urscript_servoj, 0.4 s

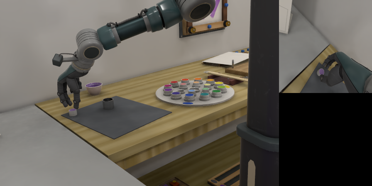R joints 45 -12 -89 54 13 -52 63, 493 269 44, 1 1 -100, 91 42 1, 27, tips 15 26 125, 23 68 125, 6 67 125, -10 40 66, -22 39 59. Torso joints 871. Base. Camera -471 439 372, 87 -37 -31, -41 -91 -7
servoj([0.7842, -0.2106, -1.5473, 0.9424, 0.2200, -0.9014, 1.1007])
rq_move(183)
set_thumb([0.015, 0.026, 0.125])
set_index([0.023, 0.068, 0.125])
set_middle([0.006, 0.067, 0.125])
set_ring([-0.010, 0.040, 0.066])
set_little([-0.022, 0.039, 0.059])
set_torso([0.871])
set_base([0.000, 0.000, 0.0000])

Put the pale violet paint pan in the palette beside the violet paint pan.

servoj([0.7594, -0.2336, -1.5530, 0.8674, 0.1975, -0.8471, 1.1061])
rq_move(200)
set_thumb([0.015, 0.031, 0.125])
set_index([0.023, 0.065, 0.125])
set_middle([0.006, 0.063, 0.125])
set_ring([-0.010, 0.040, 0.065])
set_little([-0.021, 0.039, 0.059])
